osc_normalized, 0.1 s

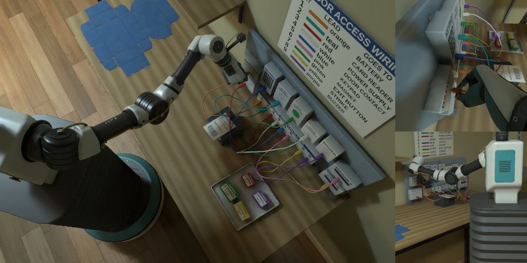R 557 -608 164, 52 -28 -81, -75 -60 -28, 0, tips 13 37 124, 16 59 125, 7 45 63, -10 43 56, -22 42 51. Base. Camera -108 -664 1216, 33 15 -93, 29 -95 -5

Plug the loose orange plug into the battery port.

[0.003, -0.003, 0.000, -0.003, 0.000, -0.009, 1.00, 0.000, 0.000, 0.000, 0.000, 0.000, 0.000, 0.000, 0.000, 0.000, 0.000, 0.000, 0.000, 0.000, 0.000, 0.000, 0.000, 0.000, 0.000]
